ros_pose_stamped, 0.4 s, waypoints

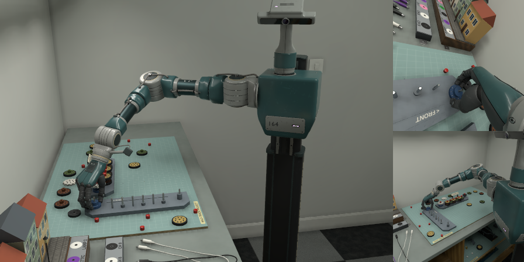R 459 -544 38, 0 0 -100, 99 -16 0, 35, tips 16 22 125, 23 72 125, 6 72 126, -10 42 60, -22 40 55. Base. Camera 1489 213 702, -89 -34 -32, -35 94 -1
pose: {position: {x: 0.4593, y: -0.5436, z: 0.0383}, orientation: {x: 0.763, y: 0.647, z: 0.000, w: 0.000}}
gripper: {position: 0.0349}
thumb: {thumb_x: 0.0157, thumb_y: 0.0222, thumb_z: 0.1247}
index: {index_x: 0.0234, index_y: 0.0721, index_z: 0.1249}
middle: {middle_x: 0.0059, middle_y: 0.0722, middle_z: 0.1256}
ring: {ring_x: -0.0101, ring_y: 0.0415, ring_z: 0.0603}
little: {little_x: -0.0216, little_y: 0.0403, little_z: 0.0547}
base: {forward: 0.0000, left: 0.0000, turn_left: 0.000}

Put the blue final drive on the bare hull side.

pose: {position: {x: 0.4591, y: -0.5434, z: 0.0384}, orientation: {x: 0.763, y: 0.647, z: 0.000, w: 0.000}}
gripper: {position: 0.0375}
thumb: {thumb_x: 0.0158, thumb_y: 0.0208, thumb_z: 0.1245}
index: {index_x: 0.0235, index_y: 0.0732, index_z: 0.1250}
middle: {middle_x: 0.0059, middle_y: 0.0740, middle_z: 0.1255}
ring: {ring_x: -0.0104, ring_y: 0.0419, ring_z: 0.0594}
little: {little_x: -0.0208, little_y: 0.0397, little_z: 0.0542}
base: {forward: -0.0003, left: -0.0001, turn_left: -0.001}
